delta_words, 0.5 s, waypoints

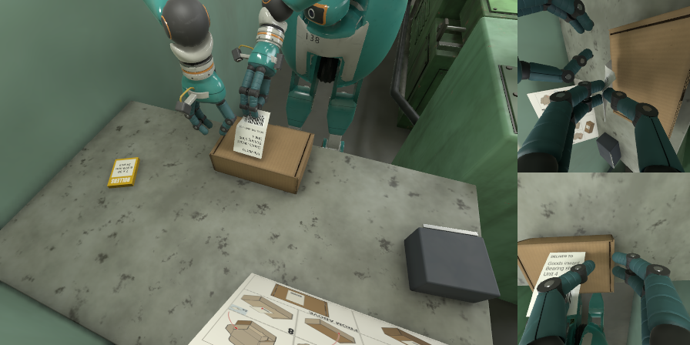R -125 419 430, 0 100 0, -94 0 35, 24, tips 0 -21 145, 12 20 146, -12 20 146. L -35 401 460, -28 70 -65, 37 71 60, 0, tips 0 7 145, 12 -7 146, -12 -6 146. Base. Camera 1378, -4 81 58, 100 5 0

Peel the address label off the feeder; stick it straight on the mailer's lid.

R right 8 down 5 near 2 close 3t500503500i500497500m500498500 L right 2 down 23 away 6t500498499i500503499m500502499 B500500500
